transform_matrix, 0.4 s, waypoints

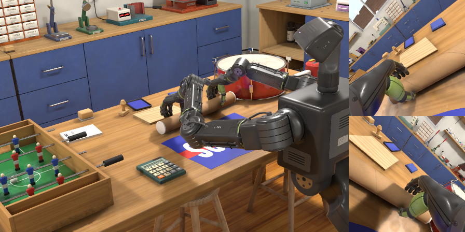R 727 -159 47, 16 2 -99, 98 12 16, 53, tips 15 11 125, 21 79 126, 4 79 125, -12 79 122, -28 83 110. L 702 92 52, 16 3 -99, -98 -12 -16, 50, tips 15 -13 125, 21 -77 125, 4 -79 125, -12 -79 122, -27 -83 110. Base. Camera -843 1207 851, 75 -54 -39, -60 -79 -6
right matrix: -0.120 0.980 0.156 0.727 0.993 0.119 0.017 -0.159 -0.001 0.157 -0.988 0.047; gripper: 0.053; thumb: 0.015 0.011 0.125; index: 0.021 0.079 0.126; middle: 0.004 0.079 0.125; ring: -0.012 0.079 0.122; little: -0.028 0.083 0.110
left matrix: 0.126 -0.980 0.157 0.702 -0.992 -0.123 0.026 0.092 -0.006 -0.159 -0.987 0.052; gripper: 0.050; thumb: 0.015 -0.013 0.125; index: 0.021 -0.077 0.125; middle: 0.004 -0.079 0.125; ring: -0.012 -0.079 0.122; little: -0.027 -0.083 0.110
base: 0.000 0.000 0.000

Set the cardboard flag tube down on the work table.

right matrix: -0.121 0.980 0.158 0.729 0.993 0.119 0.017 -0.158 -0.002 0.159 -0.987 0.026; gripper: 0.036; thumb: 0.016 0.021 0.124; index: 0.021 0.072 0.125; middle: 0.004 0.074 0.124; ring: -0.012 0.076 0.122; little: -0.027 0.075 0.109
left matrix: 0.126 -0.979 0.158 0.704 -0.992 -0.123 0.025 0.091 -0.005 -0.160 -0.987 0.030; gripper: 0.036; thumb: 0.016 -0.024 0.124; index: 0.021 -0.070 0.124; middle: 0.004 -0.074 0.125; ring: -0.012 -0.076 0.122; little: -0.027 -0.074 0.109
